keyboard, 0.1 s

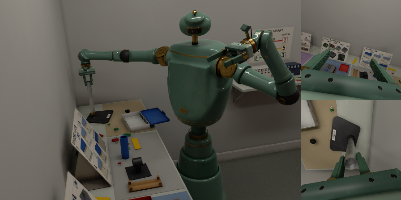R -474 590 1886, 1 100 0, -92 1 -39, 31. L 248 255 1031, -90 29 -33, -33 5 94, 110. Base. Camera 1658, -2 36 93, 100 5 0

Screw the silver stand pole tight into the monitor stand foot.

R> e12 x31
